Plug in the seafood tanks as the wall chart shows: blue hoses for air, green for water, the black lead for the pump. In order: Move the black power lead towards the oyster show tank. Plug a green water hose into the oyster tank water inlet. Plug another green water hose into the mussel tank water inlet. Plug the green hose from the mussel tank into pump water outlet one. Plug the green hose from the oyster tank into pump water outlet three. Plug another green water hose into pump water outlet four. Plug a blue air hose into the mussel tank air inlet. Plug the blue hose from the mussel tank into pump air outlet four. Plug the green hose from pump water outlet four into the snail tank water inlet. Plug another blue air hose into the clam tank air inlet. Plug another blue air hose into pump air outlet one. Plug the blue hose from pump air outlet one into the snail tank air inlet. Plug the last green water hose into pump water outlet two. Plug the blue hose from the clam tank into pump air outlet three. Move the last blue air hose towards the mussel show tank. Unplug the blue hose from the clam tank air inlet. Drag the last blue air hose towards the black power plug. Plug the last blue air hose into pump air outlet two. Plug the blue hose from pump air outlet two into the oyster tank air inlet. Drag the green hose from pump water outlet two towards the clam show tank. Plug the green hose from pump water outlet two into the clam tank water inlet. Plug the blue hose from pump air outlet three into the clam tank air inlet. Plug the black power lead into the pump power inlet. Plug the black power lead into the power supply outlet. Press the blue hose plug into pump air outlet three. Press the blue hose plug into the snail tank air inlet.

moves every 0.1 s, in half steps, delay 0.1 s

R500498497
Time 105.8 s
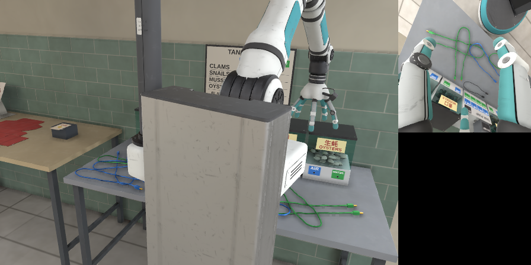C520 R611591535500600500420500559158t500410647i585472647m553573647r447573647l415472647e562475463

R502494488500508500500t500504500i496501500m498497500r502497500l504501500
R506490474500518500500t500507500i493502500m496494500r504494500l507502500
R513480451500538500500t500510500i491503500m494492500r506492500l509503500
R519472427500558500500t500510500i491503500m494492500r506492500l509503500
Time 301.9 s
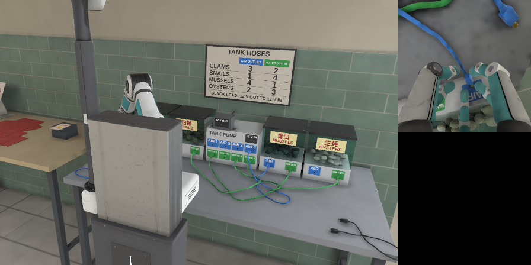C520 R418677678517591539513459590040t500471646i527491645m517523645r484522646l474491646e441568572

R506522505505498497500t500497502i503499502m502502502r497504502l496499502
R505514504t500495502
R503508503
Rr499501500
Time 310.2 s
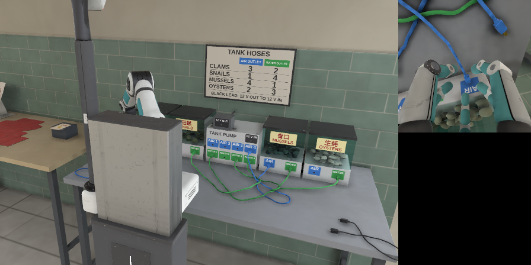C520 R416669675511595529506470595055t500466646i533489647m520527646r479532647l468489647e443565571

hold
hold
hold
R506508502504500498500t500501500i499501500m499499500r501498500l502501500
R512520507509500495500t500505500i496502500m497496500r503496500l504502500
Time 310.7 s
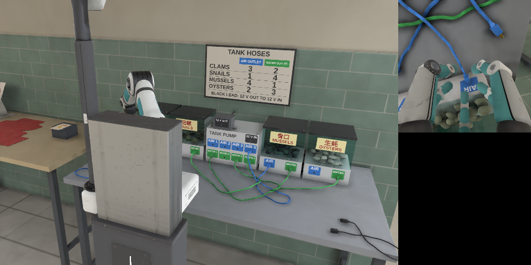C520 R415667675510596527507473596052t500466646i533489647m520527646r480528647l468489647e443565571

R517534511516502493500
R517540514519502493500t500501500i498501500m499498500r502497499l503501499
R514538512515500494500t500506498i490503497m494492497r507491496l511503496
R509530508511500496500t500501499i498500499m499499499r502498499l502500499
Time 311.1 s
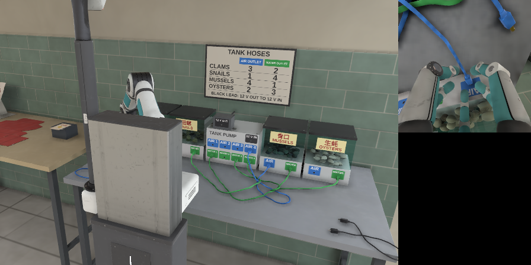C520 R418674678514592536506463593044t500470646i529491647m518524646r482524647l472491647e442567572

R506518505507500498500t500506498i492502497m495493497r505493497l508503497
R503512503t500498502i503499502m502503502r497504502l495499502
Rt500498502i503499502m502503502
Rt500497501m503505502
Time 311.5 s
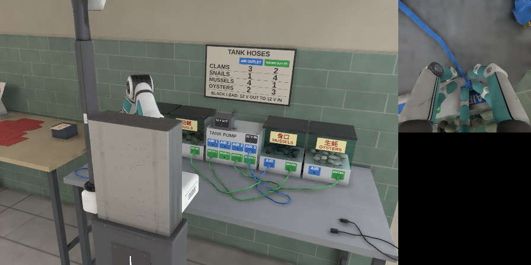C520 R420679680516590541505458591033t500474645i523492645m515520645r486519645l478493644e442569573

Rm501502501
Rt500503500i498501500m499499500r500501501l501500500
Rt500506500i495502500m496495500r502497501l505501500
Rt500509500i492503500m494492500r505494500l508502500
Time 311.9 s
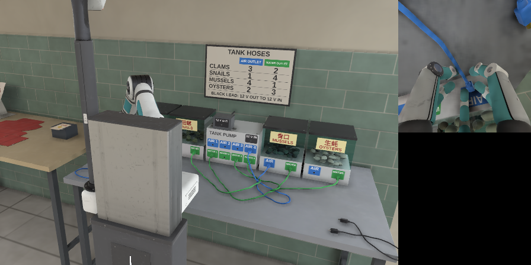C520 R420680680516590541505458591040t500471646i527491647m517523647r484521646l473491647e442570573

Rt500510500i490503500m493491500r506492500l511503500
Rt500511500i489503500m500500499r507491500l511504500
Rt500500499i497501498m497496497r503497498l502501498
Rt500508496i488504494m489486493r510489493l511504494
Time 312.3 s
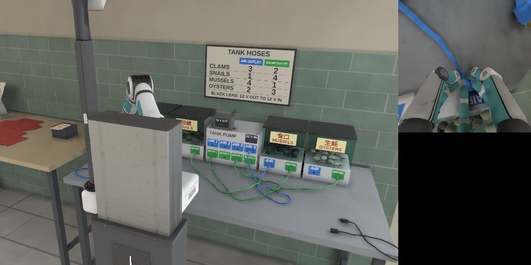C520 R420680680516590541505458591024t500483647i517494647m514518648r487515648l483494647e442570573

Rt500512494i483505490m484480490r513485489l515505491
Rt500512494i484505491m484481489r514485489l515505492
Rt500511494i484505490m484482487r515487489l512504493
Rt500510494i483504489m483483486r516486488l511504493
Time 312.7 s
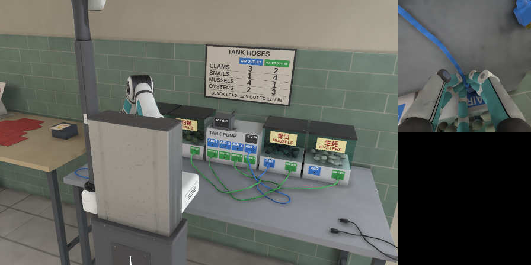C520 R419680680516590541505458591012t500489644i511497644m513511647r488508645l493497642e442570573

Rt500511494i482505488m482482485r516486487l512504492
hold
hold
R502494501503500500500
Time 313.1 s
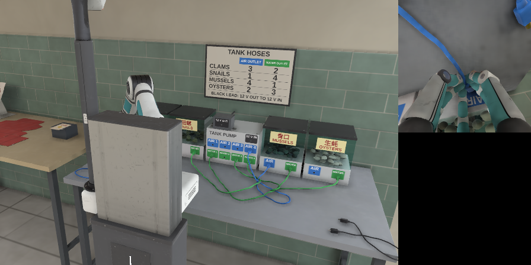C520 R419680680516590541505458591011t500489644i511498644m513510647r488508645l493497642e442570573

R500490506504500498500t500511493r516486486
R502490510
R504492514l512505492
R507492516r517487487
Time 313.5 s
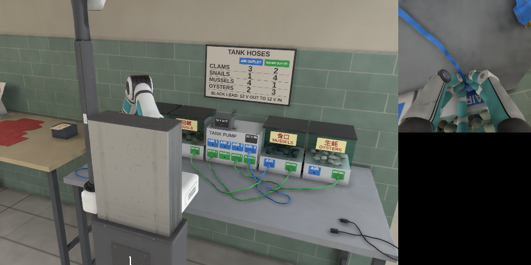C520 R419679680517589542505457590011t500489644i511496644m513509646r488506645l493496642e442570573

R509492521
R509492523
R511492525
hold
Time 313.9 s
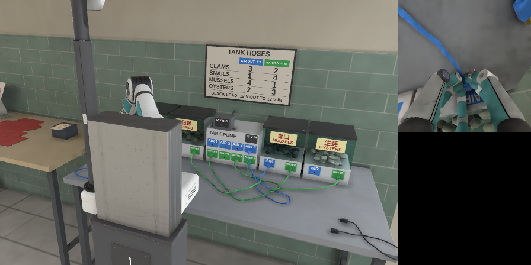C520 R419679682517590541505458590010t500487645i511494644m513506645r488504644l493494642e442571574

R510494522m482489487
Rr516491489
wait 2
R509492521
R510490522
R512488520
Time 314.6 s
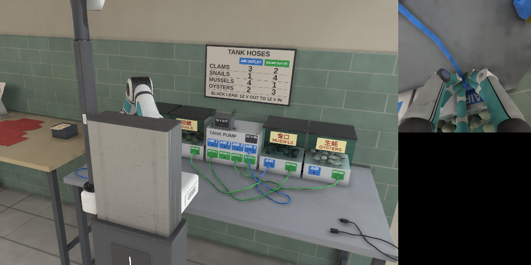C520 R420679682517590541505458590010t500486645i510493644m513504644r489503643l494493642e442572575

hold
R510486522
R508486522
hold
R510486522
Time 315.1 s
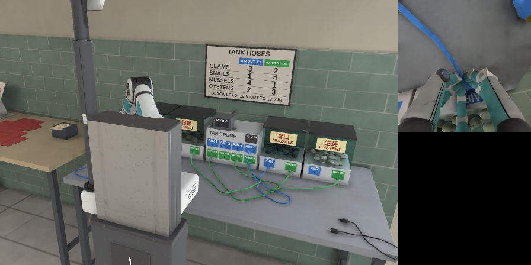C520 R420679682517590541505458591010t500486645i510493644m514503644r489503643l494493642e442572575

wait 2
R510490522
R510494522
R513498522
R513500522
R510504522
R508504522
